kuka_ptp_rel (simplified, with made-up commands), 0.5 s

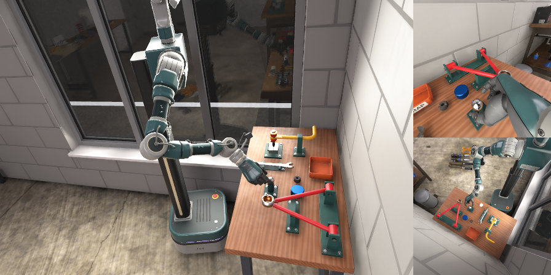R joints -28 53 -6 110 -13 -51 139, 427 -413 97, 63 17 -76, 26 -97 0, 30, tips 15 16 124, 15 77 125, 6 44 74, -10 41 66, -21 39 60. Torso joints 845. Base. Camera 287 -1335 1010, -8 81 -58, 99 0 -14

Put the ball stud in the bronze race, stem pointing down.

PTP_REL {A1 3.06, A2 -2.57, A3 -2.07, A4 -3.39, A5 -1.50, A6 1.38, A7 -0.91}
GRIP(18.0)
SET_thumb({thumb_x 0.2, thumb_y 5.1, thumb_z 0.1})
SET_index({index_x 0.2, index_y -7.0, index_z 0.1})
